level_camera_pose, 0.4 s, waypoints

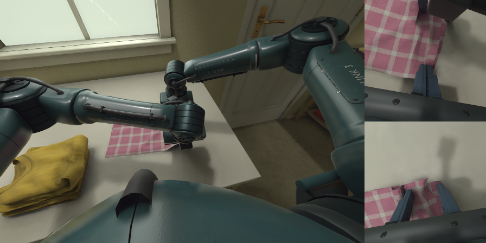R -22 414 397, -2 98 17, 99 1 10, 45. L -2 396 273, -7 90 43, 99 0 16, 1. Base. Head -14 48. Camera 1229, 0 75 66, 100 0 0
R494603349498598517599501510045 L499599318493590543599500516001 B500500500 E500500

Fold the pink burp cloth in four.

R495604349497598517599501510038 L499599318493590543599500516000 E502500
